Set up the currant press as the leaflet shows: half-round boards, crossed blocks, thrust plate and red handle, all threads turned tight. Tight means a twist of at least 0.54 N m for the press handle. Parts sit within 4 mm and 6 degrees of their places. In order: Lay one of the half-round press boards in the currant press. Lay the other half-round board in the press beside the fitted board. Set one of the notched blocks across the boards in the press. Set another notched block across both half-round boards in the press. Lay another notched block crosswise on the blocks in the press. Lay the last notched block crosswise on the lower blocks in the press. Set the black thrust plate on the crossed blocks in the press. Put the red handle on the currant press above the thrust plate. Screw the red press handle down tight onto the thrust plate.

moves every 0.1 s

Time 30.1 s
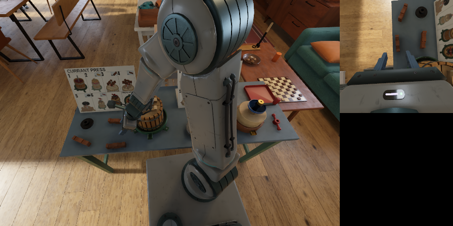C557 R443649322445583492486500599052e514524299 E492557

R473544493e460525534
R480548497500501500500e456529530
R486550500501501499500
R489551502501500498500
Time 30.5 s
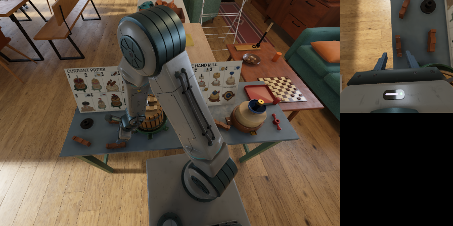C557 R435670321446584493487500599052e495536311 E492557

R491549504
R494545504500499499500
R496535502
R496523501501500499500
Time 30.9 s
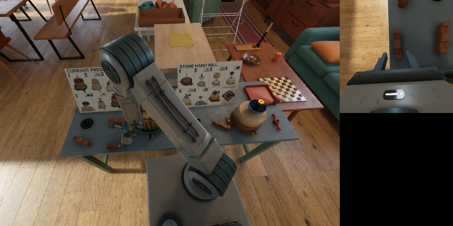C557 R432687322447585492486501599052e479550317 E492557

R498511501
hold
R501500500
hold
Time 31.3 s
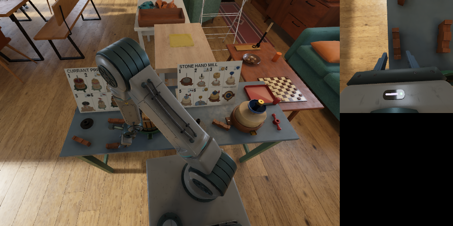C557 R432689322448585493487500599052e476553317 E492557

R499501500
R496507500
R492514500
R491518500
